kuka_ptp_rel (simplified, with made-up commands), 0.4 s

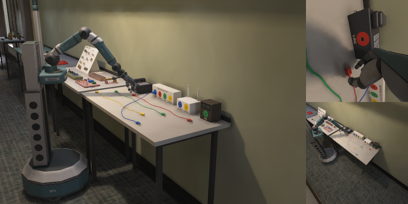R joints 12 48 97 -6 -57, 688 -148 39, 18 -55 -81, 85 51 -16, 18, tips 15 24 124, 15 71 125, 6 44 74. Torso joints 659. Base. Camera 427 -2577 683, 17 94 -29, 98 -17 0

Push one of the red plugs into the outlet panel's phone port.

PTP_REL {A1 0.09, A2 3.35, A3 -2.28, A4 -0.83, A5 0.21}
GRIP(16.2)
SET_thumb({thumb_x 0.6, thumb_y 1.3, thumb_z 0.0})
SET_index({index_x 1.1, index_y -2.0, index_z 0.0})
SET_middle({middle_x 0.0, middle_y -0.4, middle_z -1.7})
